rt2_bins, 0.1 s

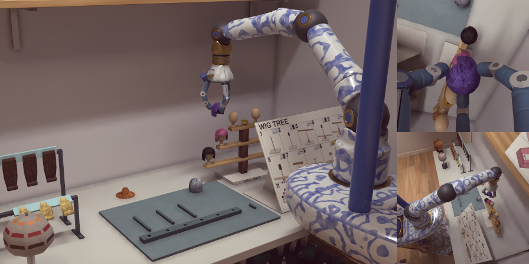R 644 27 289, 2 1 -100, 97 -23 2, 41, tips 0 -29 146, 25 14 147, -24 14 147. Base. Camera -735 1090 747, 78 -55 -30, -58 -82 1

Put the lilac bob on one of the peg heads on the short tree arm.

0 128 114 129 128 128 112 208 128 128 128 128 128 128 128 128 128 128 128 128
